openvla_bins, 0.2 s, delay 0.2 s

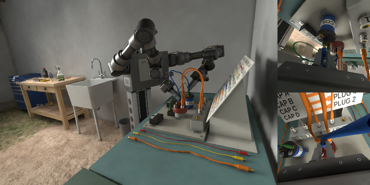R 252 30 926, 67 72 -18, -51 27 -82, 14. L 362 -35 1036, -62 79 4, 24 23 -94, 14. Base. Camera 1237, -9 -96 -26

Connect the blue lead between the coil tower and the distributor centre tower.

128 128 127 129 128 129 0 128 128 128 128 128 128 0 128 128 128
